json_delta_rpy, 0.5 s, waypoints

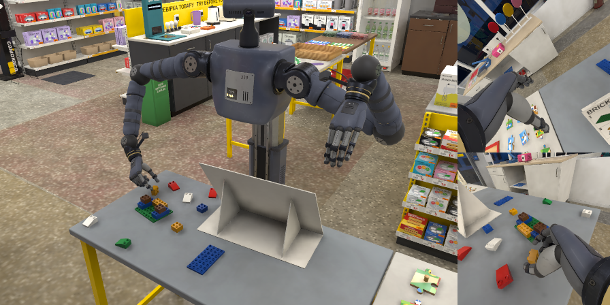R 311 -314 49, -24 64 -73, 94 35 0, 30, tips 15 16 124, 15 78 125, 7 43 74, -10 40 66, -21 39 60. L 381 476 443, 0 0 -100, -100 0 0, 96, tips 15 12 123, 21 -106 124, 4 -106 125, -13 -107 122, -28 -104 102. Base. Camera 1286 760 907, -73 -51 -45, -56 83 -2

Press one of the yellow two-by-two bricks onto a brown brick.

{"right": {"position": {"x": -0.8, "y": 3.0, "z": 9.5}, "rotation": {"roll": -32.0, "pitch": -11.2, "yaw": 3.3}, "thumb": {"thumb_x": -0.1, "thumb_y": 0.0, "thumb_z": 0.0}, "index": {"index_x": 0.0, "index_y": -0.1, "index_z": 0.0}, "middle": {"middle_x": 0.0, "middle_y": 0.1, "middle_z": -0.3}, "ring": {"ring_x": -0.1, "ring_y": 0.0, "ring_z": 0.0}, "little": {"little_x": 0.0, "little_y": 0.0, "little_z": -0.5}}, "left": {"position": {"x": -0.2, "y": 0.4, "z": -0.2}}, "base": {"forward": -0.1, "left": 0.0, "turn_left": 0.0}}
